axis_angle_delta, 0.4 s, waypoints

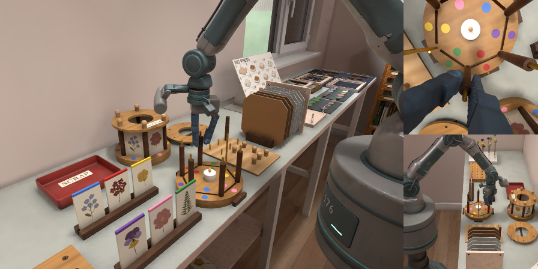R 489 -264 114, 1 1 -100, 100 9 1, 15. Base. Camera 530 488 496, -6 -90 -43, -100 6 2

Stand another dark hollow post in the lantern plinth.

position: 0.0 0.0 0.0; gripper: 2.7
base: 0.0 0.0 0.0
